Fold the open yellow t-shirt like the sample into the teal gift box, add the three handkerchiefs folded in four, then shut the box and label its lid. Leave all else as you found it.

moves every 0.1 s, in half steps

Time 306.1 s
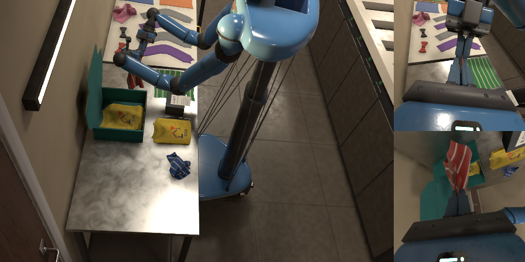C551 R465847647475569432594500465006e554826666 L463840645530547583594500466007e519821568

hold
hold
R502498500506498501500 L502500498506498501500
R502498502512496502500 L502500498512496502500
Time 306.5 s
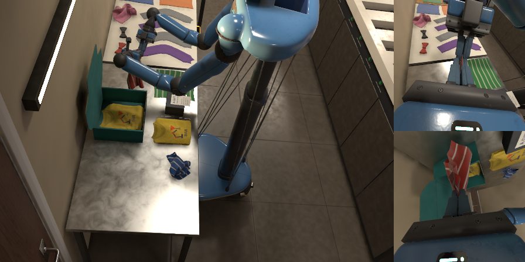C551 R465847647475571434594502466006e554826666 L463840645529545585594502467007e520821568

R502498502521494503500 L503500495519494503500
R502496502525494502500 L505500495525492504500
R504496501527492502500 L505498495527492504500
R505498503527492504500 L506498497529492502500
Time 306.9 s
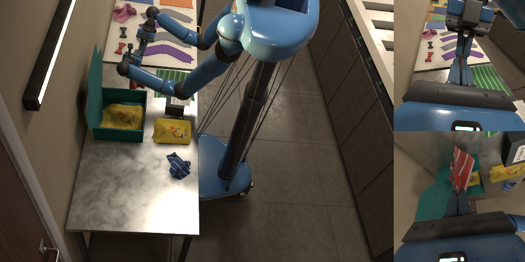C551 R465846648477582447596510473006e553826664 L464840644523529593596510473007e525825565

R505498503527492504500 L506500497529492502500
R505498503529492504500 L506502497527492504500
R503498504529492504500 L506502499527492504500
R505498503527492502500 L506502499527492504500
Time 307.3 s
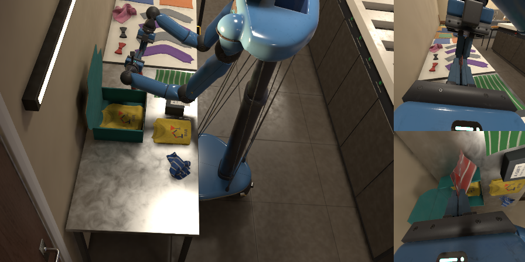C551 R466846649477591464597517481006e552826661 L465841644517509598597517481007e530827562

R505496503527492502500 L506502497527492504500
R502498502527492504500 L506502497527492504500
R502498502527492504500 L506502499527492502500
R505498503527492504500 L506502499527492502500
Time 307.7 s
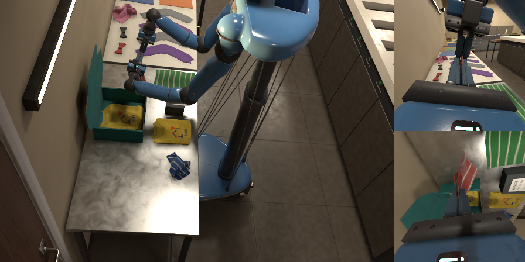C551 R467845649476596482597522492006e552826658 L466841644511489599597522491007e533829561

R505498503521494503500 L506502499523494503500
R502498502514496502500 L504502499516496501500
R500498502508498501500
L500500500502500502500
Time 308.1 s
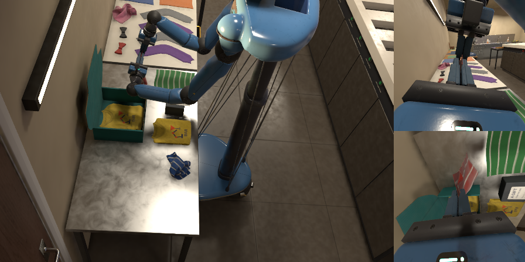C551 R467845650475596491597524496006e552826656 L467841643509480598597524496007e534829562

hold
hold
hold
hold
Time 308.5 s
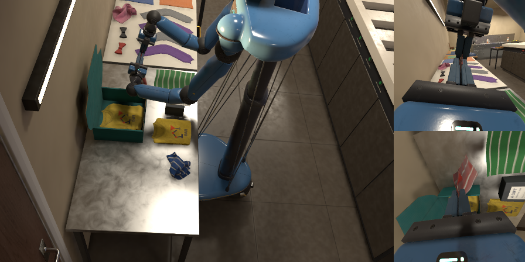C551 R467845650476597491597524496006e552826656 L467841643509480597597525496007e533828562

hold
hold
hold
hold
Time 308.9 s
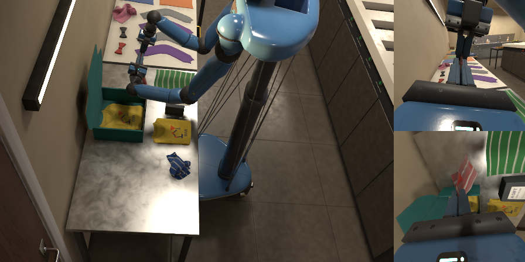C551 R467845650475596491597524496006e552826656 L467841643509480597597525496007e533828562

hold
hold
hold
hold
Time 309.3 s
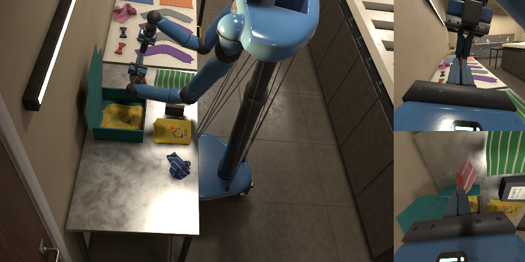C551 R467845650475596491597524496006e552826656 L467841643509480597597525496007e533828562

hold
hold
hold
hold
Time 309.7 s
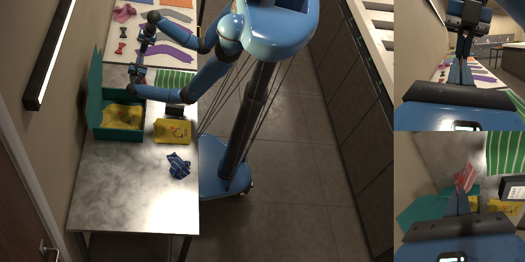C551 R467845650476597490597524496006e552826656 L467841643509480597597525496007e533828562

hold
hold
hold
hold
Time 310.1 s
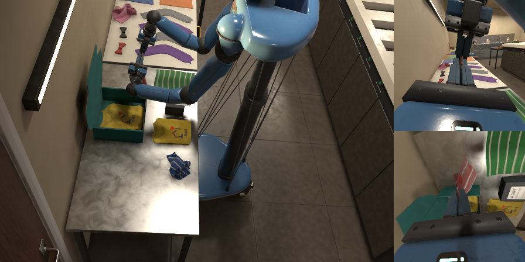C551 R467845650476597491597524496006e552826656 L467841643509480597597525496007e533828562

R500500500500500502500
hold
hold
hold
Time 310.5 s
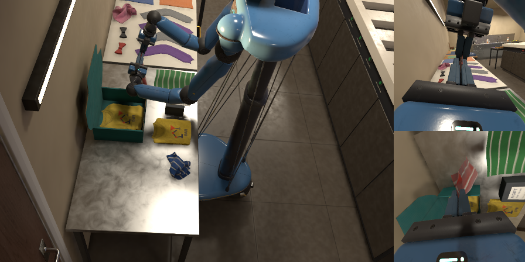C551 R467845650475596491597525496006e552826656 L467841643509480597597525496007e533828562

hold
hold
hold
hold
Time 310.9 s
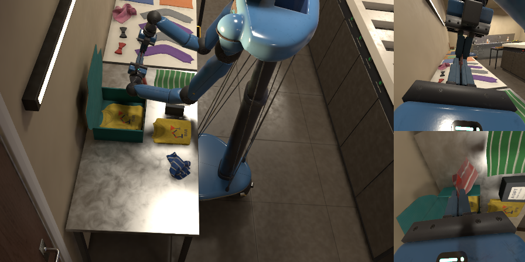C551 R467845650475596491597525496006e552826656 L467841643509480597597525496007e533828562

hold
hold
hold
hold
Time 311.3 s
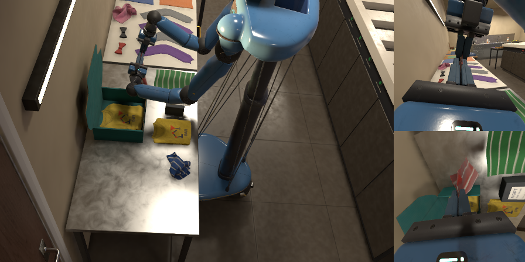C551 R467845650475596491597525496006e552826656 L467841643509480597597525496007e533828562

hold
R500498498
hold
hold
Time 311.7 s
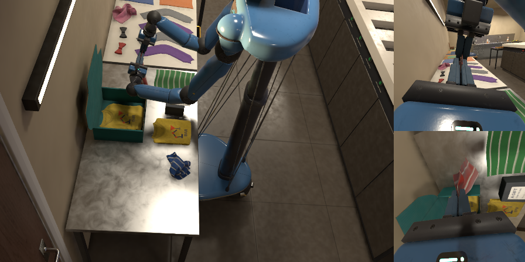C551 R467845650475596491597525496006e552826656 L467841643509480597597525496007e533828562

hold
hold
hold
hold
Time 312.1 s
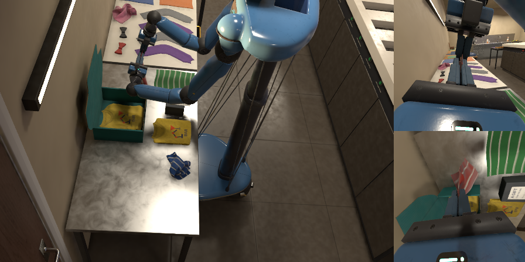C551 R467845650475596491597525496006e552826656 L467841643509480597597525496007e533828562

hold
hold
hold
hold
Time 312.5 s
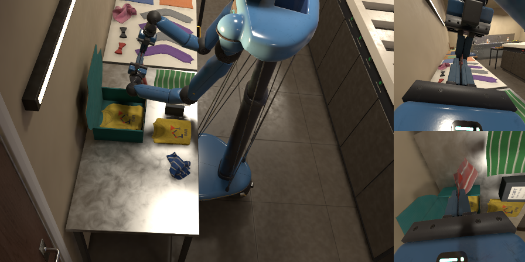C551 R467845650475596491597525496006e552826656 L467841643509480597597525496007e533828562

hold
hold
hold
hold
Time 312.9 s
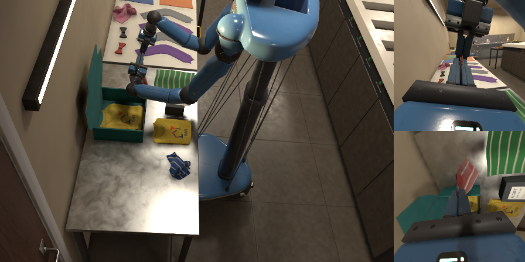C551 R467845650475596491597525496006e552826656 L467841643509480597597525496007e533828562

hold
hold
hold
hold
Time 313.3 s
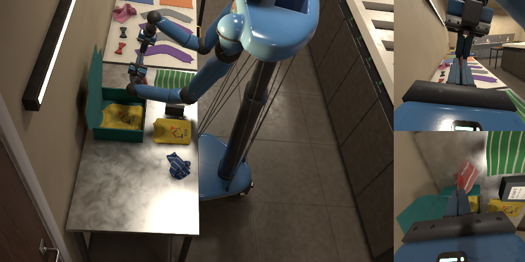C551 R467845650475596491597525496006e552826656 L467841643509480597597525496007e533828562

hold
hold
hold
hold
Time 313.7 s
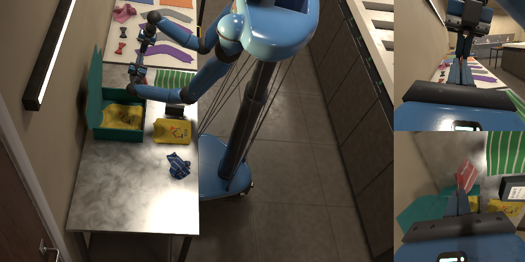C551 R467845650475596491597525496006e552826656 L467841643509480597597525496007e533828562

hold
hold
hold
hold
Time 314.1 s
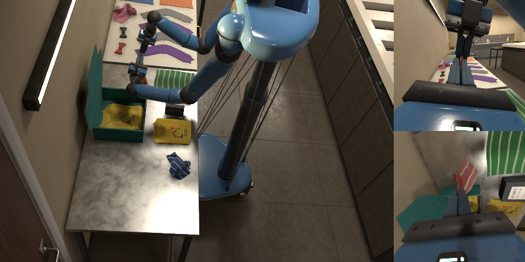C551 R467845650475596491597525496006e552826656 L467841643509480597597525496007e533828562

hold
hold
hold
hold
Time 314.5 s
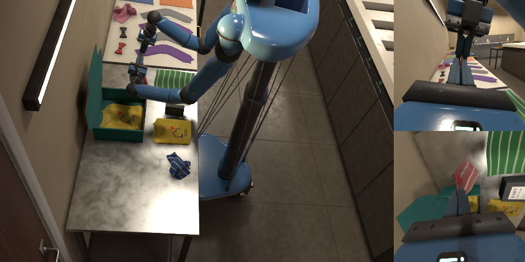C551 R467845650475596491597525496006e552826656 L467841643509480597597525496007e533828562

hold
hold
hold
hold
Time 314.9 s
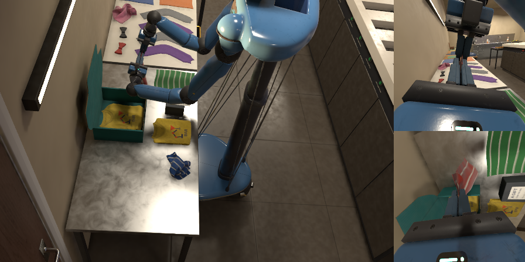C551 R467845650475596491597525496006e552826656 L467841643509480597597525496007e533828562

hold
hold
hold
L502500500500500500517
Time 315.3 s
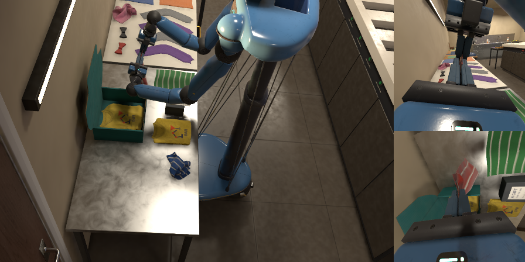C551 R467845650475596491597525496006e552826656 L467841643509480597597525496007e533828562

L501500496
L501500492
L500502486
L499502482
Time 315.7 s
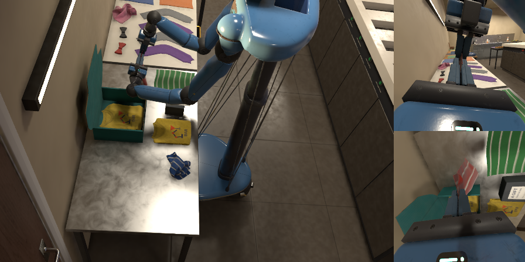C551 R467845649475596490597525497006e552826655 L467842642509480598597525496007e534829561

L497502480
L496504476
L499504480
L501502482
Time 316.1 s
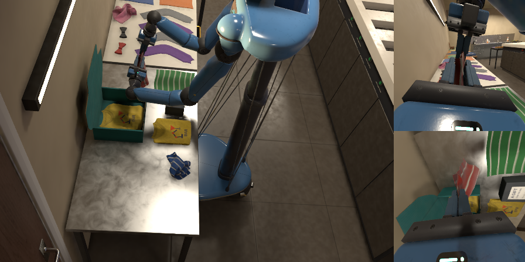C551 R467845650475596491597525496006e552826656 L466842637509480598597525496024e534829560

L499502482
L499502482
L499502482
L499502482
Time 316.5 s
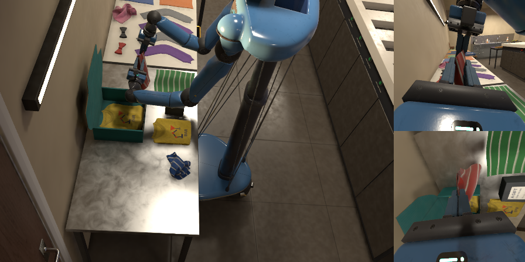C551 R467845650475596491597525496006e552826656 L466843633509480598597525496024e535829559

L497502482
L497502482
L499502482
L500502484
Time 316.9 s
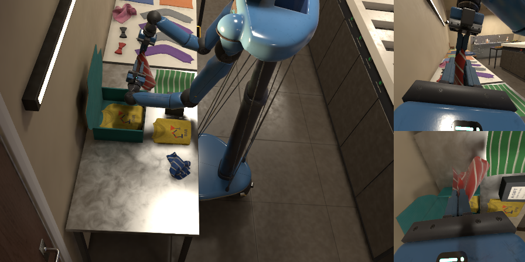C551 R467845650475596491597525496006e552826656 L466844629509480598597525496024e535829557

L500500486
L500500490
hold
hold
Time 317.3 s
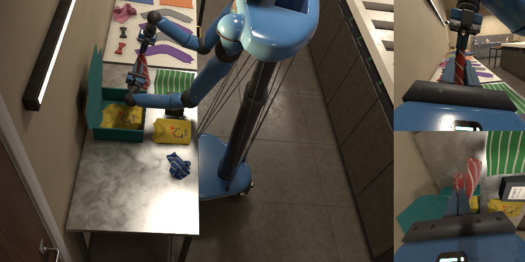C551 R467845650475596491597525496006e552826656 L466844628509480598597525496024e535829557

L500500500
hold
hold
hold
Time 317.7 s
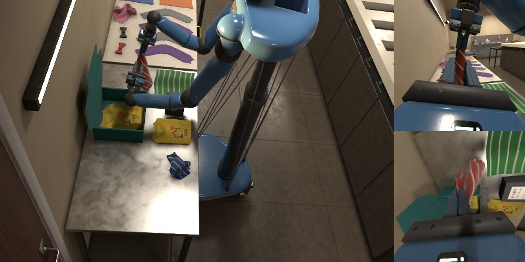C551 R467845650475596491597525496006e552826656 L466844628509480597597525496024e535829557

hold
hold
hold
hold
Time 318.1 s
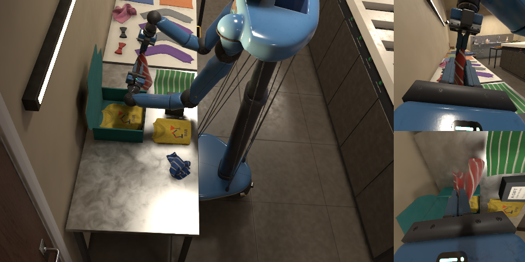C551 R467845650475596491597525496006e552826656 L466844628509480597597525496024e535829557

hold
hold
hold
hold
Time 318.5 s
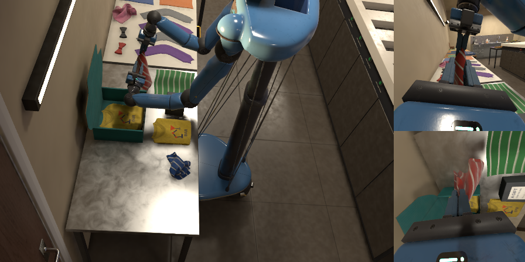C551 R467845650475596491597525496006e552826656 L466844628509480597597525496024e535829557

hold
hold
hold
hold
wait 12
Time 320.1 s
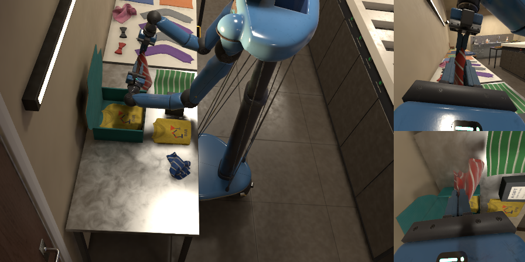C551 R467845650475596491597525496006e552826656 L466844628509480597597525496024e535829557

hold
hold
hold
hold
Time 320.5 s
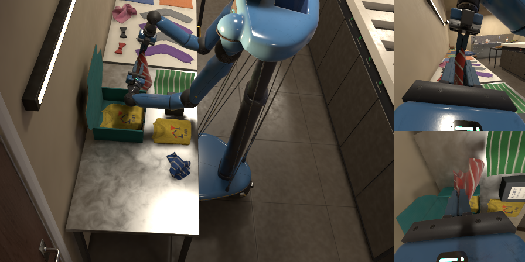C551 R467845650475596491597525496006e552826656 L466844628509480597597525496024e535829557

hold
hold
hold
hold
hold
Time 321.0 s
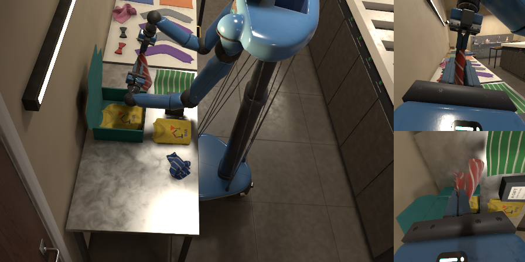C551 R467845650475596491597525496006e552826656 L466844628509480597597525496024e535829557

hold
hold
hold
hold
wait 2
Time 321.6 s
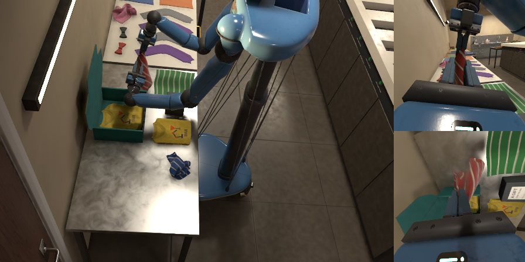C551 R467845650475596491597525496006e552826656 L466844628509480597597525496024e535829557

hold
hold
hold
hold
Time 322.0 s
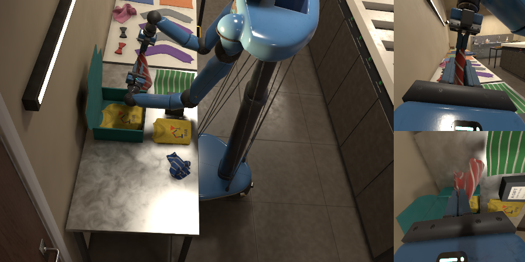C551 R467845650475596491597525496006e552826656 L466844628509480597597525496024e535829557

hold
hold
hold
hold
hold
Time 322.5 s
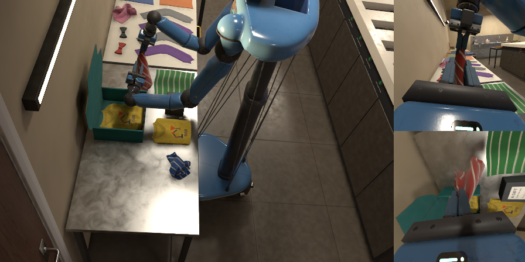C551 R467845650475596491597525496006e552826656 L466844628509480597597525496024e535829557

hold
hold
hold
hold
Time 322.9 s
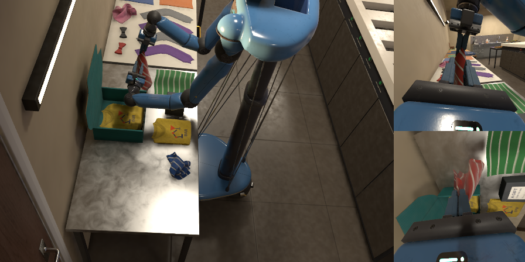C551 R467845650475596491597525496006e552826656 L466844628509480597597525496024e535829557

hold
hold
hold
hold
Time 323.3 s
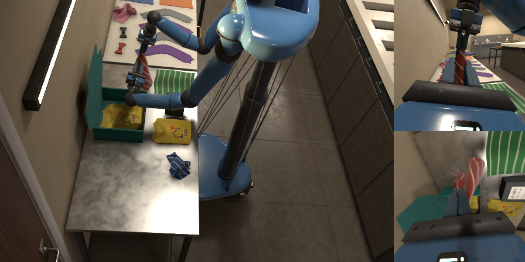C551 R467845650475596491597525496006e552826656 L466844628509480597597525496024e535829557

hold
hold
hold
hold
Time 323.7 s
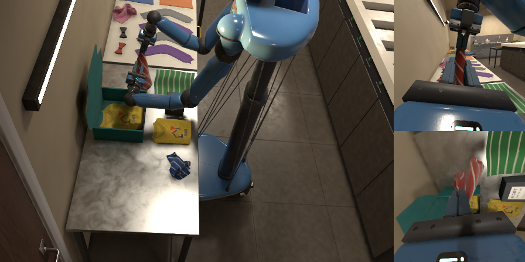C551 R467845650475596491597525496006e552826656 L466844628509480597597525496024e535829557

hold
hold
hold
hold
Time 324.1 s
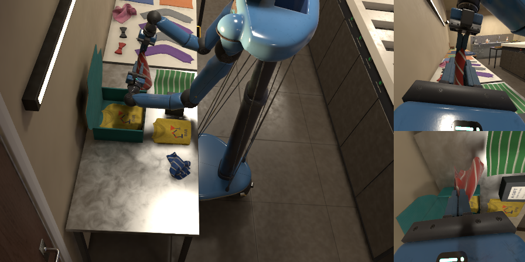C551 R467845650475596491597525496006e552826656 L466844628509480597597525496024e535829557

hold
hold
hold
hold
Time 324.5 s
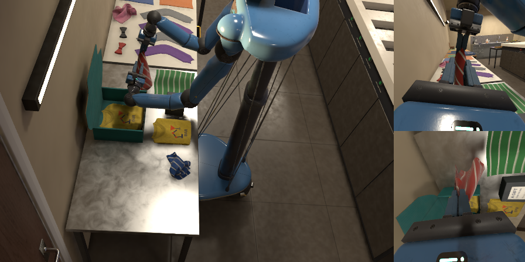C551 R467845650475596491597525496006e552826656 L466844628509480597597525496024e535829557

hold
hold
hold
hold
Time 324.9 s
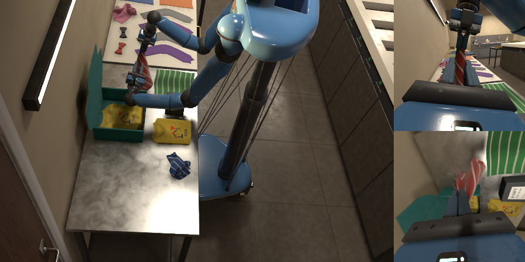C551 R467845650475596491597525496006e552826656 L466844628509480597597525496024e535829557

hold
hold
hold
hold
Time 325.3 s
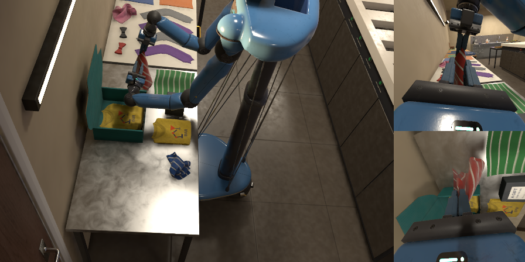C551 R467845650475596491597525496006e552826656 L466844628509480597597525496024e535829557

hold
hold
hold
hold
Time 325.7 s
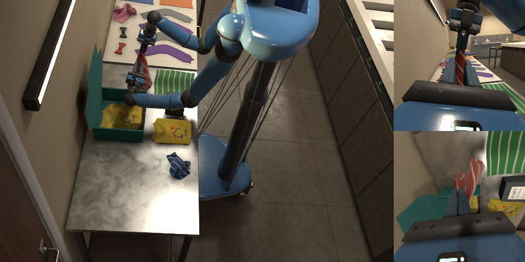C551 R467845650475596491597525496006e552826656 L466844628509480597597525496024e535829557

hold
hold
hold
hold
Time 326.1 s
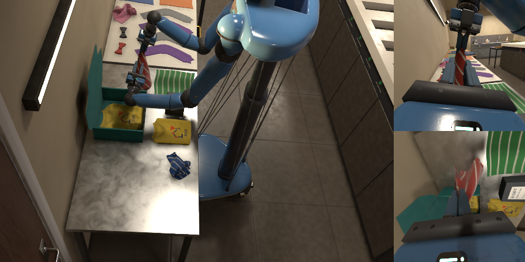C551 R467845650475596491597525496006e552826656 L466844628509480597597525496024e535829557

hold
hold
hold
hold
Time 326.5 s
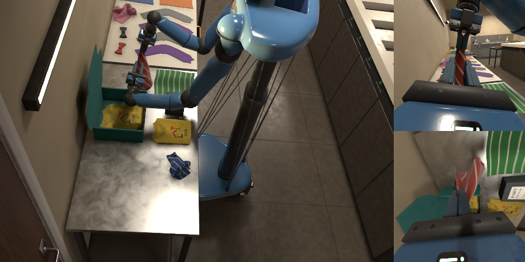C551 R467845650475596491597525496006e552826656 L466844628509480597597525496024e535829557

hold
hold
hold
hold
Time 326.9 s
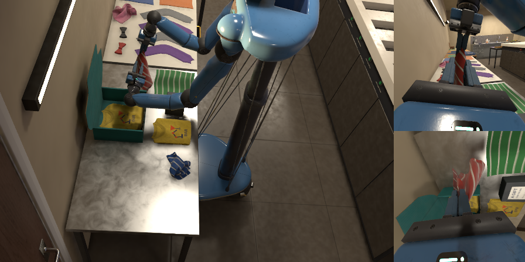C551 R467845650475596491597525496006e552826656 L466844628509480597597525496024e535829557

hold
hold
hold
hold
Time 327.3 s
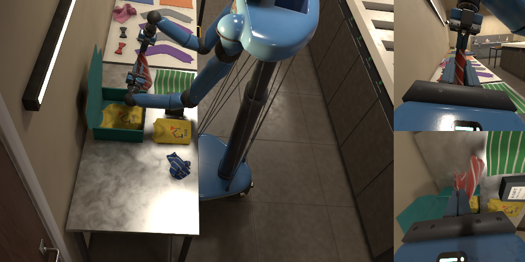C551 R467845650475596491597525496006e552826656 L466844628509480597597525496024e535829557

hold
hold
hold
hold
